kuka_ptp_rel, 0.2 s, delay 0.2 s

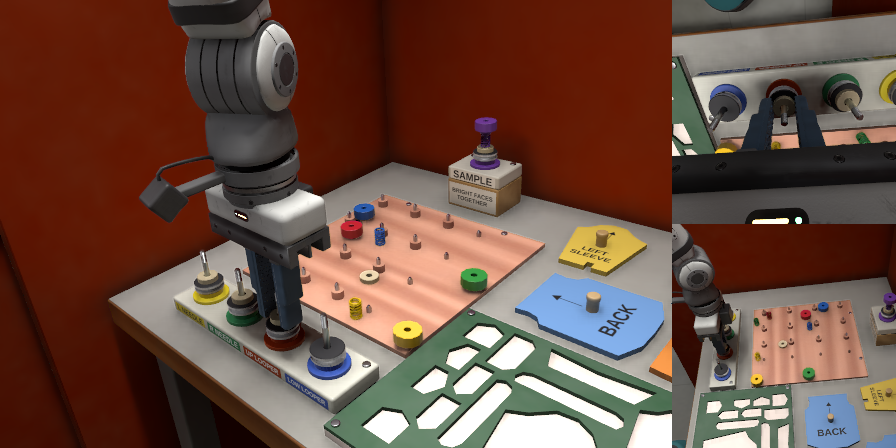R joints 8 31 131 1 18 23, 448 -54 48, 0 0 -100, 53 85 1, 21. Torso joints 526. Base. Camera 7 -243 368, 86 25 -45, 23 -97 -9

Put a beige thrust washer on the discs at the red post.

PTP_REL {A1 -0.15, A2 0.02, A3 -0.03, A4 -0.81, A5 -0.02, A6 0.67}
GRIP(12.8)
